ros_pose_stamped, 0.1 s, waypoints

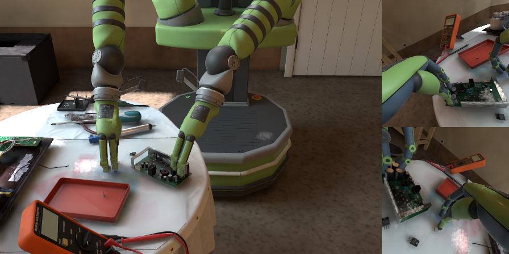R 823 -281 20, 6 -4 -100, 100 5 6, 12, tips 15 27 146, 23 55 144, 6 55 144. L 855 -108 46, 3 -23 -97, -98 20 -8, 24, tips 15 -19 147, 24 -55 146, 6 -61 143. Camera 1600 -34 604, -85 -6 -52, -6 100 -2
right_pose: {position: {x: 0.8226, y: -0.2813, z: 0.0196}, orientation: {x: 0.689, y: 0.724, z: 0.005, w: 0.035}}
right_gripper: {position: 0.0122}
right_thumb: {thumb_x: 0.0151, thumb_y: 0.0275, thumb_z: 0.1463}
right_index: {index_x: 0.0230, index_y: 0.0546, index_z: 0.1440}
right_middle: {middle_x: 0.0061, middle_y: 0.0547, middle_z: 0.1439}
left_pose: {position: {x: 0.8550, y: -0.1079, z: 0.0463}, orientation: {x: 0.622, y: -0.774, z: 0.102, w: 0.061}}
left_gripper: {position: 0.0240}
left_thumb: {thumb_x: 0.0147, thumb_y: -0.0192, thumb_z: 0.1468}
left_index: {index_x: 0.0243, index_y: -0.0554, index_z: 0.1461}
left_middle: {middle_x: 0.0065, middle_y: -0.0610, middle_z: 0.1430}

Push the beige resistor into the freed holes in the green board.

right_pose: {position: {x: 0.8208, y: -0.2830, z: 0.0194}, orientation: {x: 0.689, y: 0.724, z: 0.005, w: 0.035}}
right_gripper: {position: 0.0118}
right_thumb: {thumb_x: 0.0148, thumb_y: 0.0281, thumb_z: 0.1467}
right_index: {index_x: 0.0231, index_y: 0.0547, index_z: 0.1442}
right_middle: {middle_x: 0.0060, middle_y: 0.0548, middle_z: 0.1441}
left_pose: {position: {x: 0.8550, y: -0.1080, z: 0.0467}, orientation: {x: 0.623, y: -0.773, z: 0.103, w: 0.059}}
left_gripper: {position: 0.0085}
left_thumb: {thumb_x: 0.0211, thumb_y: -0.0573, thumb_z: 0.1438}
left_index: {index_x: 0.0172, index_y: -0.0238, index_z: 0.1290}
left_middle: {middle_x: 0.0064, middle_y: -0.0483, middle_z: 0.1372}
